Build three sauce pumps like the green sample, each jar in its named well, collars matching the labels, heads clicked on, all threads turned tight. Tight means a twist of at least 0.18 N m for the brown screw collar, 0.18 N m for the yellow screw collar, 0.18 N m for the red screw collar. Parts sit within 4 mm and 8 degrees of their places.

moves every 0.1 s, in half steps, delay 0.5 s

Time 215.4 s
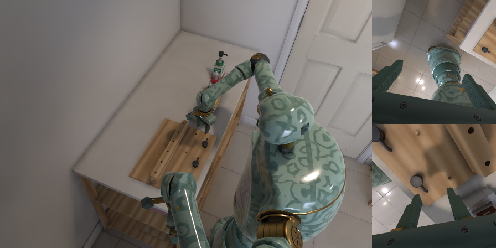C551 R528802489500600500429500571047e586719522 L498724340500600499515501599110e522675273

hold
hold
hold
R502518497
R503536492
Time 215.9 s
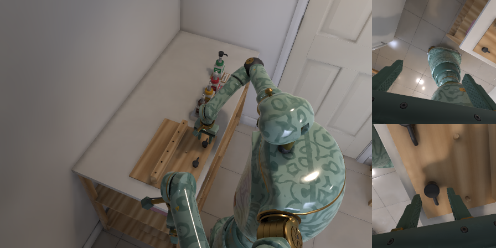C551 R531812481500600500409500542047e581724521 L498724340500600499515501599110e522675273

R505540494
R501530498
R500518500
hold
hold
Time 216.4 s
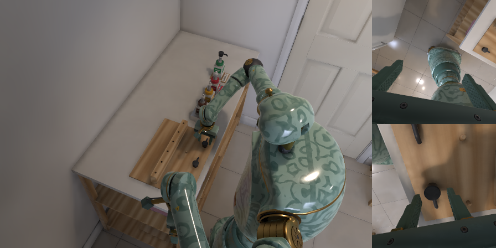C551 R531815480500600500408500539047e580725521 L498724340500600499515501599110e522675273

hold
R503498500500500500460
R503498500500500500460
R500500500500500500469
R500500500
R500484500
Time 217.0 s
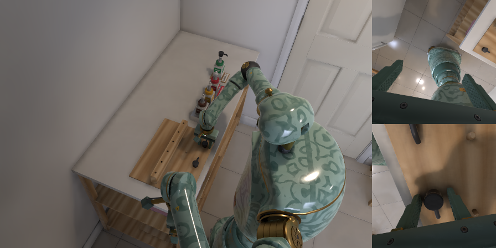C551 R531821480500600500408500539047e578728520 L498724340500600499515501599110e522675273

R500456500
R502428507500508500500
R509410519500524500500
R516408542500536500500
R524420565500540500500
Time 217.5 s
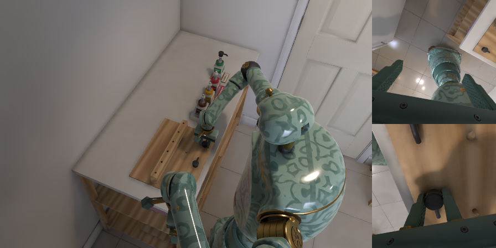C551 R531821480500600500408500539030e578728520 L498724340500600499515501599110e522675273

R530436584498540499500
R533450597498540499500
R532456601500540500500
R531460603500540500500e563470485
R528460603500540500500
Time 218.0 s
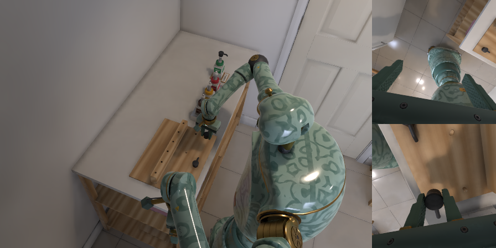C551 R533803484500600500414500552030e587719522 L498724340500600499515501599110e522675273

R526460603500540500500
R524460602501540498500
R521460603501540498500
R517460605503540500500
R514460605502540501500e500504500
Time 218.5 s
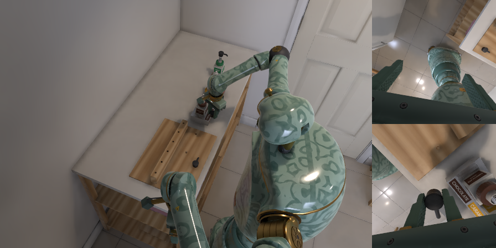C551 R541790508500600500438500578030e606706519 L498724340500600499515501599110e522675273

R512462606500540500500
R509462606500538500500
R506462606501538498500
R503464607503540500500
R501482603503540500500
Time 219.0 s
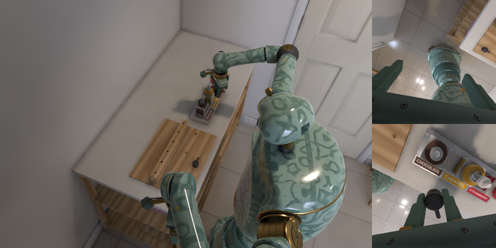C551 R547779535500600500470500595030e613702517 L498724340500600499515501599110e522675273

R500510594503540500500
R500534570501540498500
R500544537501540498500
R500536513503530500500
R500518503503516500500
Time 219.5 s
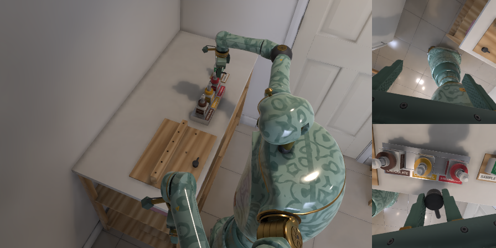C551 R549769565500600499509501600030e602707520 L498724340500600499515501599110e522675273

hold
hold
hold
hold
R497502498500498500500
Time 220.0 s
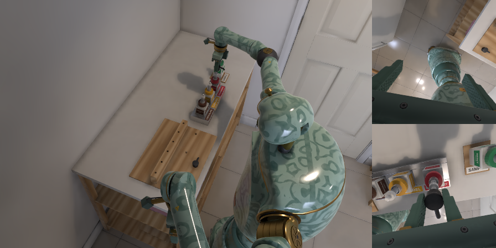C551 R549776578500600499538501592030e594712522 L498724341500600499515501599110e522675273

R495508496
R497512498500498500500
R498516499
R500516500
R500514500
R501512498
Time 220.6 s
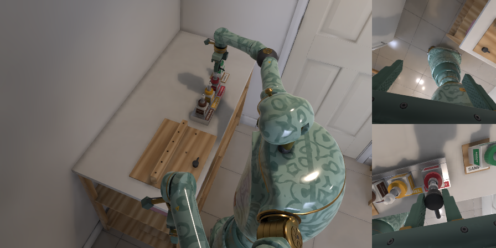C551 R549777578500600500540500592030e593712522 L498724340500600499515501599110e522675273

R500516500
R502524501
R502528501
R500528500
hold
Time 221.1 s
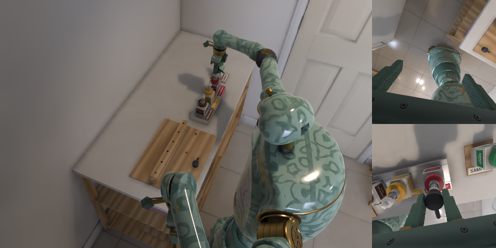C551 R548780577500600500539500592030e592713522 L498724340500600499515501599110e522675273

hold
hold
R500508500
R500498500
R502496501
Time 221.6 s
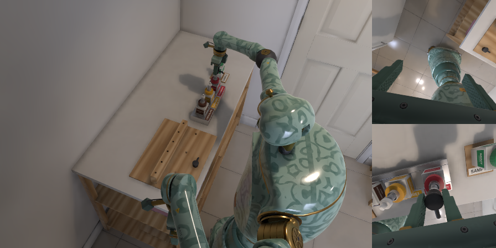C551 R548782577499600501539500592030e592713522 L498725340500600499515501599110e522675273

hold
hold
R501498498
hold
R500500500500500500517
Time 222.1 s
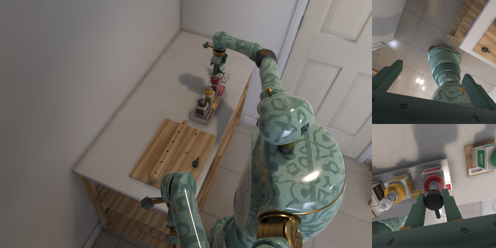C551 R548782578500600500539500592030e592713522 L498724341500600499515501599110e522675273

hold
hold
hold
R501494498500498500500
R501470498500486500500
R499444494500474500500
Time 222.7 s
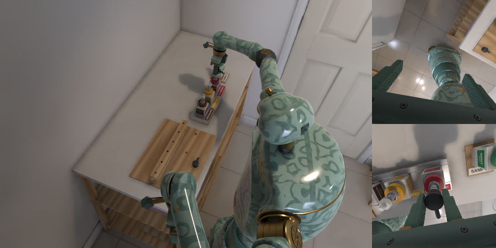C551 R548782578500600500539500592035e592713522 L498724340500600499515501599110e522675273

R498434469500468500500
R495444439500466500500
R493474412500466500500e561472488
R490506396500466500500e558476486
R490528388498466499500e547484487
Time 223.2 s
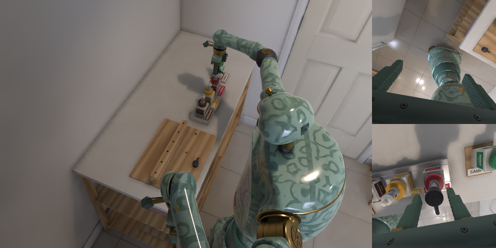C551 R548778577500600500533500594047e593712522 L498724340500600499515501599110e522675273

R491534391498466499500
R488536392497466500500
R488538389497466500500
R485538389497468500500
R484538391498466499500
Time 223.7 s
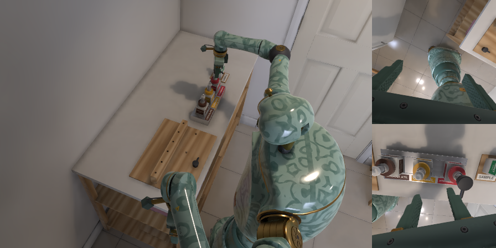C551 R546771558500600501503499600047e605706520 L498724340500600499515501599110e522675273

R481538391498466499500
R480536393499466502500
R478536395499466502500
R477536393500466500500
R474536394498466499500
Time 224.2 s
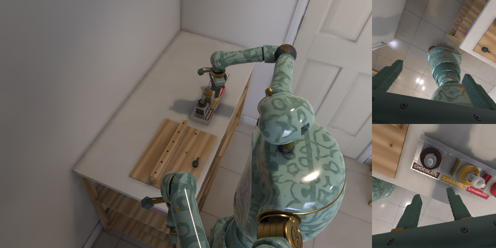C551 R543780530500600501473499596047e611703518 L498724340500600499515501599110e522675273

R471534394498466499500
R470534396500466500500
R470536396500468500500
R469536397499468502500e412558495
R467534396499466502500e405558487
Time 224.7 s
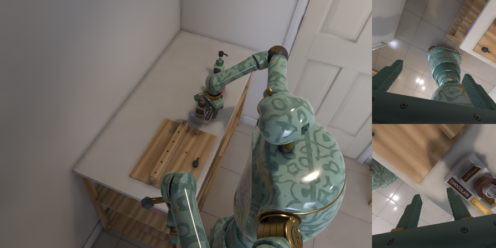C551 R537790503500600501445499584047e603707520 L498724340500600499515501599110e522675273

R463534398500466500500
R465536399500466500500
R467538403500466500500
R471540414500468500500
R480540440500480500500
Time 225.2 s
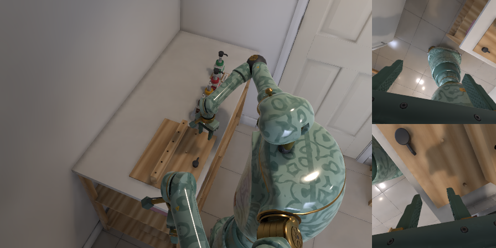C551 R529799476500600500423500564047e583721522 L498724340500600499515501599110e522675273

R489538467
R498524489
hold
hold
hold
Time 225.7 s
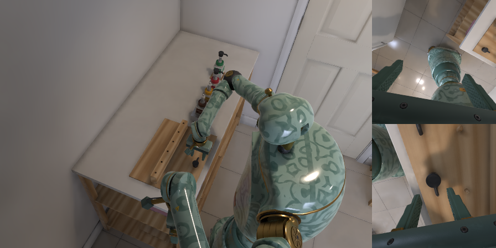C551 R520809452500600501408500539047e558736513 L498724340500600499515501599110e522675273

R495518504499500502500
R494534505
R495538504
R499528502
R500516500
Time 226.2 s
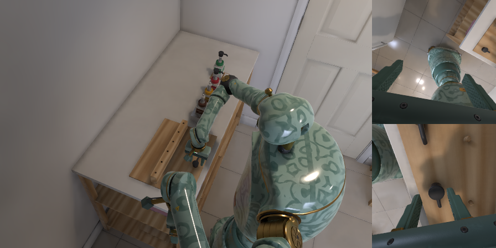C551 R520813449500600501407500538047e555741509 L498724340500600499515501599110e522675273

hold
hold
hold
R500498500498500499460
R500498500498500499460
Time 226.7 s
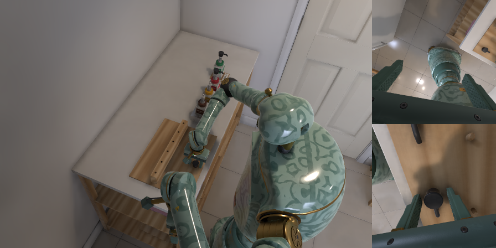C551 R518821450500600500407500537047e556744508 L498724340500600499515501599110e522675273

R500500500500500500468
hold
R503484500
R502454501
R503426512500508500500
R512410531500524500500
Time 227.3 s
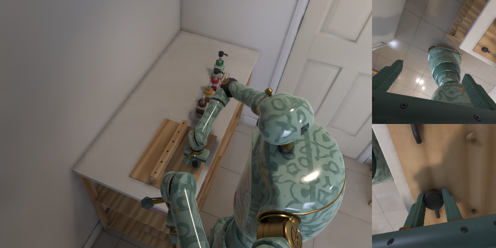C551 R518821450500600499407500537030e556744508 L498724340500600499515501599110e522675273

R521412555500536500500
R531426580498540499500
R536442596500540497500
R536454603501542498500
R534458605500540500500
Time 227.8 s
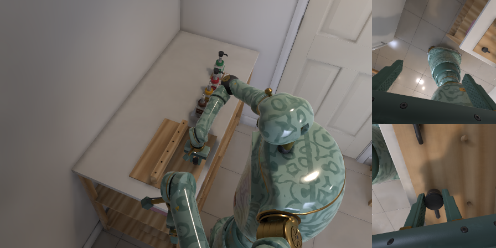C551 R519813451500600500408500539030e556740510 L498724340500600499515501599110e522675273

R533460607500540500500
R532460608500540500500
R528462607501540498500
R524460609501540498500
R521460610500540500500
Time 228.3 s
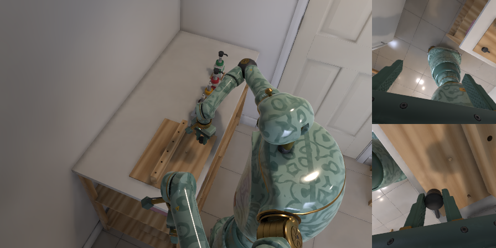C551 R526795471500600500426500568030e576723521 L498724340500600499515501599110e522675273

R519460609500540500500
R516460609500540500500e534486491
R514460610500540500500e522496494
R511462610501540498500
R508462610501540498500
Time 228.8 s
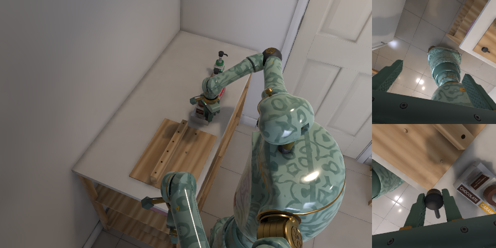C551 R533785499500600500455500589030e599709521 L498724340500600499515501599110e522675273

R507464612501540498500
R505480608503538500500
R504508600503538500500
R501530576502540501500
R500544540500540500500
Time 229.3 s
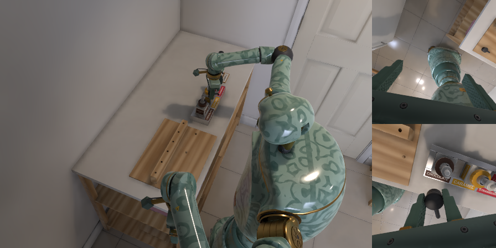C551 R537774527500600499490501599030e608705519 L498724340500600499515501599110e522675273

R500540513501532498500
hold
R500506497
hold
hold
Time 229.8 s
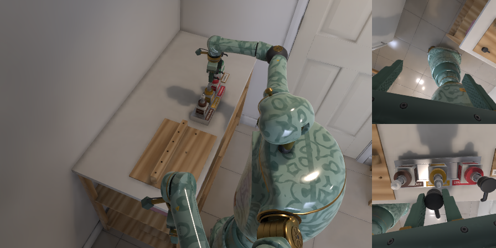C551 R539772553500600499525501597030e602707520 L498724340500600499515501599110e522675273

hold
R498500499
R498502499500498500500
R498508499
R500514500
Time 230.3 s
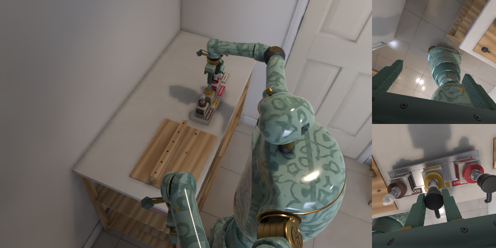C551 R539778555500600499539501592030e600708521 L498724340500600499515501599110e522675273

R500514500
R500514500
R501514498
R500518500
R500526500
R500530500
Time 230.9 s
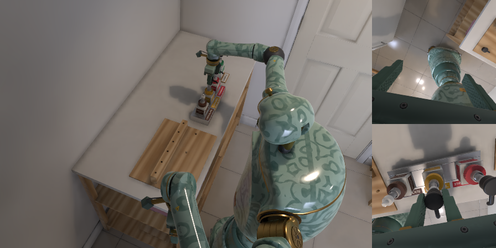C551 R538779555500600499538501593030e600708521 L498724340500600499515501599110e522675273

R502530501
hold
hold
hold
R500510500
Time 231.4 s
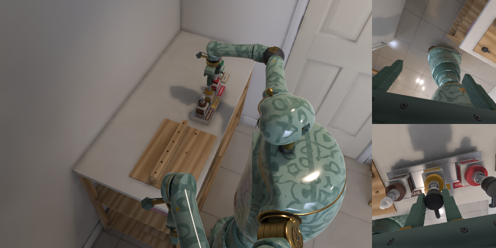C551 R538781555500600500538500593030e599709521 L498724340500600499515501599110e522675273

R500500500
R500498500
hold
hold
hold
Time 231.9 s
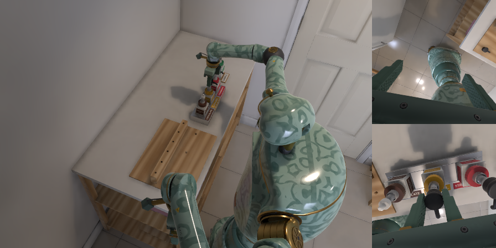C551 R538782555499600500538500593030e599709521 L498725340500600499515501599110e522675273

hold
R500500500500500500517
hold
hold
hold
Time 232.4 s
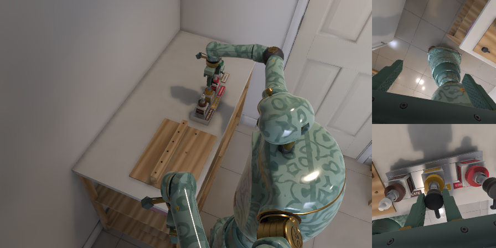C551 R538782555500600499538500593030e599709521 L498724340500600499515501599110e522675273

R503494500500498500500
R501470498500486500500
R499444492500474500500
R491440458502468501500
R483456425500468500500e521494495
R478486402500466500500e514504498
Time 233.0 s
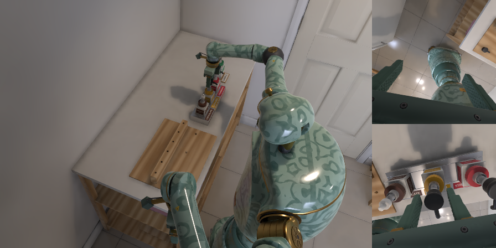C551 R538782555500600499538500593047e599709521 L498724340500600499515501599110e522675273

R475512392500466500500e503506500
R475528389500468500500
R475534389498468499500
R475534389497466500500
R473534388497466500500
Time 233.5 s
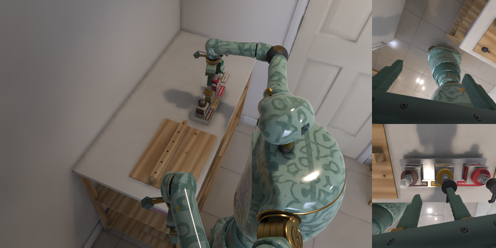C551 R536771544500600500515500599047e603707520 L498724340500600499515501599110e522675273

R475534392500468500500
R475534389500468500500
R476532391498466499500
R475532389498466499500
R475532392499466502500
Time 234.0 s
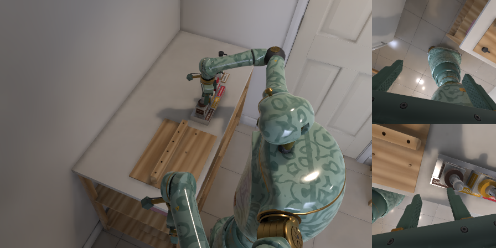C551 R529778516500600500484500599047e601708521 L498724340500600499515501599110e522675273

R475532392499466502500
R475532392500468500500
R474532391500468500500e405548474
R474532391500466500500
R475532392500466500500
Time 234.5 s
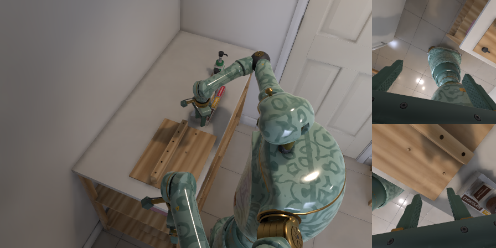C551 R522787488500600500456500590047e586716522 L498724340500600499515501599110e522675273

R476532391500468500500
R476532391499468502500
R475532392499468502500
R475532392499466502500
R476536398500466500500
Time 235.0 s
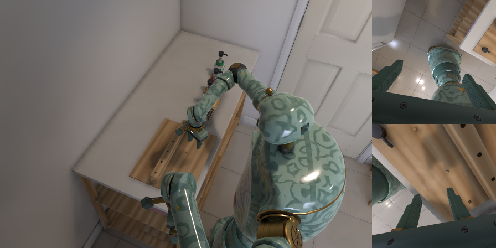C551 R516796460500600500431500572047e563729516 L498724340500600499515501599110e522675273

R479538407500468500500
R485540437499480502500
R493536465
R498524489
hold
